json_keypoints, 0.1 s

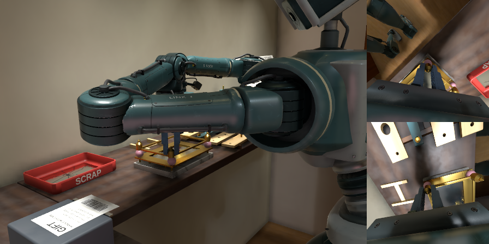R 464 19 923, 0 0 -100, -100 2 0, 17. L 346 189 923, 0 0 -100, 84 55 0, 17. Base. Camera -194 821 1191, 60 -76 -23, -79 -62 -2
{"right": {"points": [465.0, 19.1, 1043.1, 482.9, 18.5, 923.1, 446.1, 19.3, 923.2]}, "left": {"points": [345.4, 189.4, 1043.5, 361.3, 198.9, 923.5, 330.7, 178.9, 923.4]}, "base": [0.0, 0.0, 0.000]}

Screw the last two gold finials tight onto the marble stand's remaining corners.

{"right": {"points": [463.5, 19.5, 1043.2, 472.5, 14.1, 923.2, 454.1, 23.0, 923.2]}, "left": {"points": [345.9, 189.9, 1043.6, 356.1, 190.7, 923.6, 336.3, 187.7, 923.6]}, "base": [0.0, -0.1, 0.000]}
